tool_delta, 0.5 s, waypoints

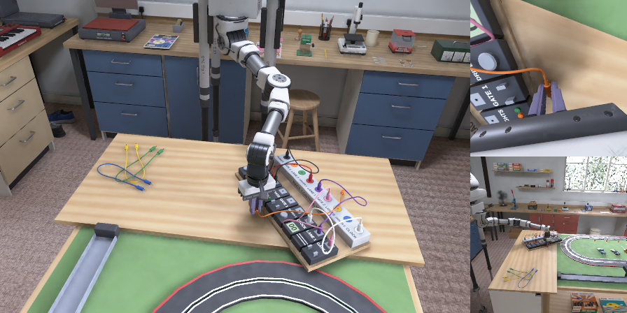R 88 859 897, 1 100 0, -92 0 -39, 12. Base. Camera 890, 1 58 81, 100 -2 0

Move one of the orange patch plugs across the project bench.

R517468371500516500488 B500500500
